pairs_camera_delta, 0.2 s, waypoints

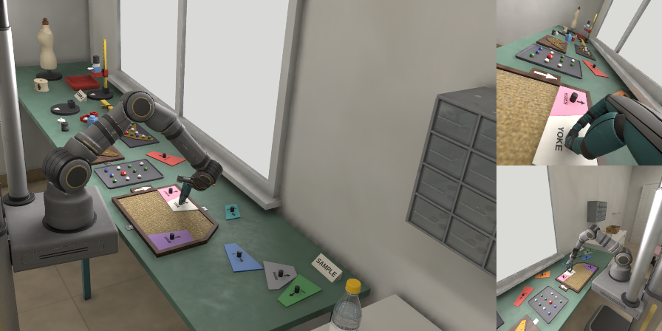R -228 119 1874, -44 82 37, -15 -48 87, 2, tips 13 30 104, 13 52 105, 6 37 53. Base. Camera 1739, 9 -89 -44

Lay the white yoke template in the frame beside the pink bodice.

position x=+0 y=+1 z=+1 rotation rx=+0.0 ry=+0.0 rz=+0.0 grip=+1 thumb thumb_x=+0 thumb_y=-2 thumb_z=+0 index index_x=+0 index_y=+1 index_z=+0 middle middle_x=+0 middle_y=+0 middle_z=+0 | base forward=+0 left=+0 turn_left=+0.0
